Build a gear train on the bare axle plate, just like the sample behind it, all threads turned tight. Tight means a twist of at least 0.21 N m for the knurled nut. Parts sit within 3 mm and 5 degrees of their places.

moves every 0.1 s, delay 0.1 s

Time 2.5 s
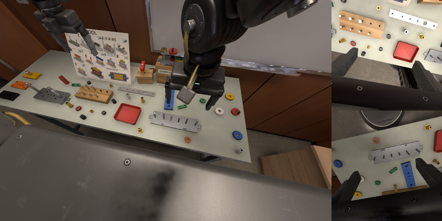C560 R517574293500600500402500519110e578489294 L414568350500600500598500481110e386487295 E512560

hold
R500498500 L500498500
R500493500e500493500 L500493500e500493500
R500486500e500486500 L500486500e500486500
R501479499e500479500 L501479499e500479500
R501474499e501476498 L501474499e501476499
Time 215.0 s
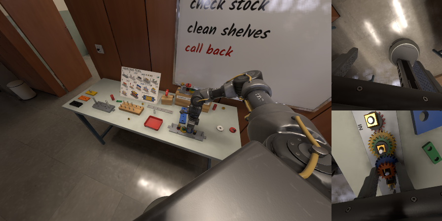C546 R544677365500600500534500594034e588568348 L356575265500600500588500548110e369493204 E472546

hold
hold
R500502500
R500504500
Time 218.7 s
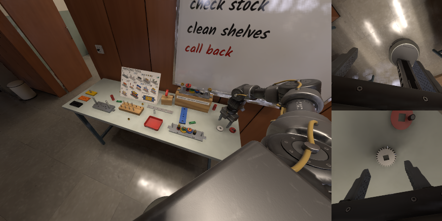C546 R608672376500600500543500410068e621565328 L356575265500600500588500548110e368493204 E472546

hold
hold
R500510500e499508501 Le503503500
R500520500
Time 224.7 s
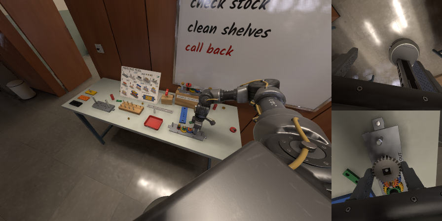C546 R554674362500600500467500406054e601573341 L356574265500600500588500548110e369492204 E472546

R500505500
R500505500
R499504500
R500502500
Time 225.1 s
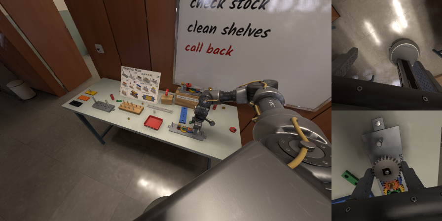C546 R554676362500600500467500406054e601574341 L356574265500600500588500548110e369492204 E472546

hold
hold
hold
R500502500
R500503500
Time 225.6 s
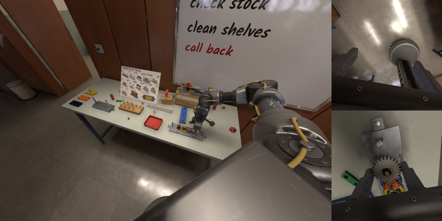C546 R554676362500600500467500406054e601574341 L356574265500600500588500548110e369492204 E472546

R500504500
R500503500
R500502500
R500501500
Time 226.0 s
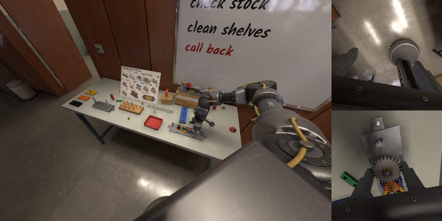C546 R554677362500600500467500406054e600575341 L356574265500600500588500548110e369492204 E472546

hold
hold
R500500500500500500510
hold
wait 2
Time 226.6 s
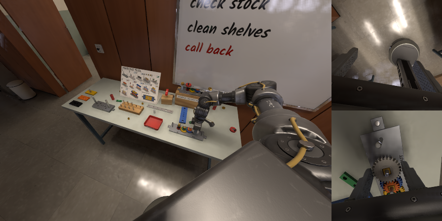C546 R554678362500600500467500406064e600575341 L356574265500600500588500548110e369492204 E472546

R500495499
R500485499
R501471500
R501459499
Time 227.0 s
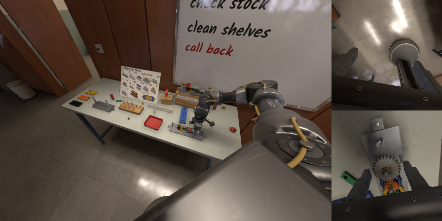C546 R554674362500600500467500406064e602572341 L356574265500600500588500548110e369492204 E472546

R509459492500500500469
R522468481
R535480471
R542491466
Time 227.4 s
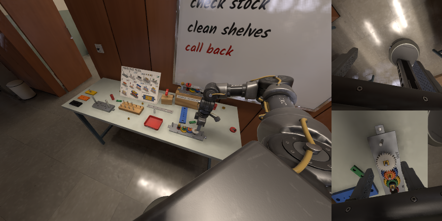C546 R558660359500600501467501406048e609567338 L356574265500600500588500548110e370492204 E472546

R545499464
R545501464
R544500464
R543500464
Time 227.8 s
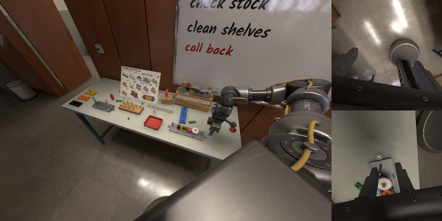C546 R577658344500600501467501406033e628561320 L356574265500600500588500548110e369492204 E472546

R544500464
R544500464
R544500464e526483451 Le500500501
R544500464e523484449
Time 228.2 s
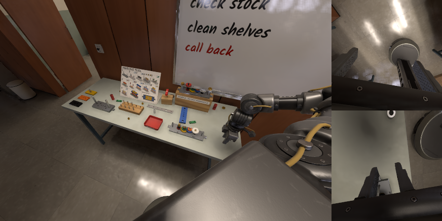C546 R593658332500600501467501406033e638556307 L356574265500600500588500548110e369492204 E472546

R539508469
R530522476
R519530485
R509528494
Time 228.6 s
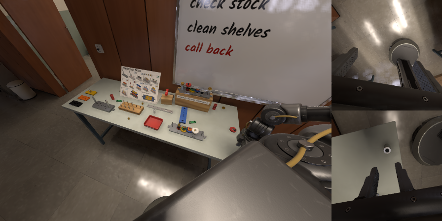C546 R608662320500600500467500406033e644551292 L356574265500600500588500548110e369493204 E472546

R502519499
R500509500
hold
hold
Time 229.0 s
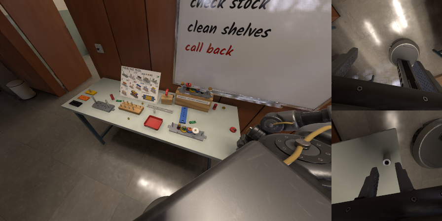C546 R610670317500600500467500406033e643553294 L356574265500600500588500548110e369492203 E472546

hold
R500510500
R500521501
R499526501
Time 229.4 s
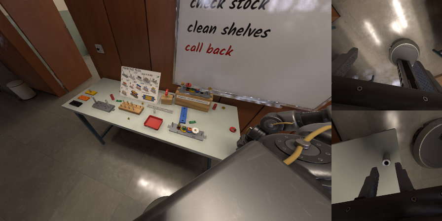C546 R610671318500600500467500406033e643553296 L356574265500600500588500548110e369492204 E472546

R500523500
R500518499
R500513499
hold
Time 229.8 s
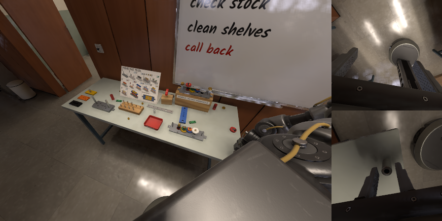C546 R610681317500600500467500406033e640557302 L356574265500600500588500548110e369492203 E472546

R500502500
hold
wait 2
R500500499500500500476
hold
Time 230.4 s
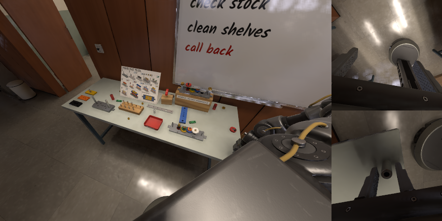C546 R610683318500600500467500406033e639558304 L356574265500600500588500548110e369492204 E472546

hold
hold
hold
hold
R500493500
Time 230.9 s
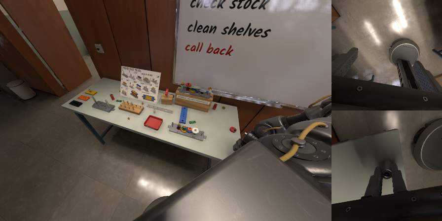C546 R610683317500600500467500406018e639558304 L356574265500600500588500548110e369492204 E472546

R500482500
R499468500
R498455501
R491451505
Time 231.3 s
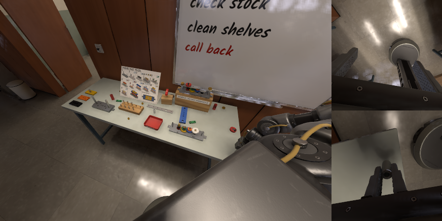C546 R610674317500600500467500406018e642555299 L356574265500600500588500548110e369492203 E472546

R479454513
R465468522499500500500
R455484528
R450497532
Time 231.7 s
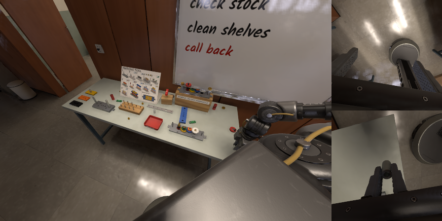C546 R601658324500600500467500406018e643551296 L356574265500600500588500548110e369493204 E472546

R449501533
R449501531
R449500530
R449499530e462513547
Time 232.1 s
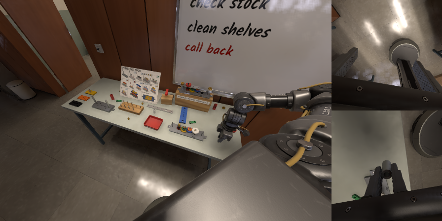C546 R580658335500600500467500406018e633560314 L356574265500600500588500548110e369492203 E472546

R449500531
R449500532
R450501531
R450500530
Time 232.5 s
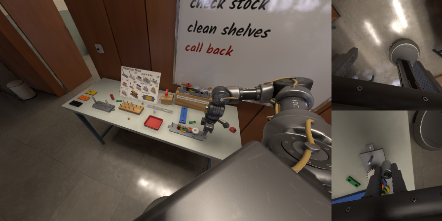C546 R560658348500600500467500406018e616565332 L356574265500600500588500548110e369493204 E472546

R450500529e451500532
R450499530e448497530
R450499531e448496526
R450500530e448495522
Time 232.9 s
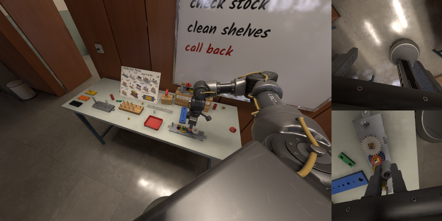C546 R537658361500600499467500406018e591566348 L356574265500600500588500548110e369493204 E472546

R449500531e446495519
R452500530e447497515
R453500529
R459500525
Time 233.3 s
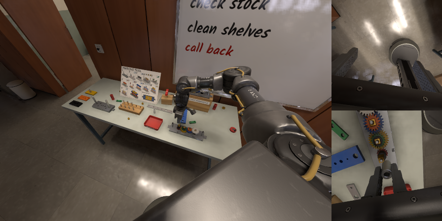C546 R520658371500600499467499406018e575565353 L356574265500600500588500548110e369492204 E472546

R469499519
R482499511
R492499505
hold
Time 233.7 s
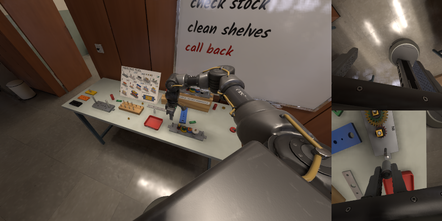C546 R509658378500600500467500406018e560565355 L356574265500600500588500548110e370492204 E472546

R501500500
hold
hold
hold
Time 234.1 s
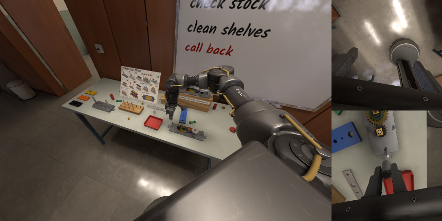C546 R508658378500600500467500406018e559566355 L356574265500600500588500548110e369493204 E472546

R506505497
R512511495
R511515496
R505515498
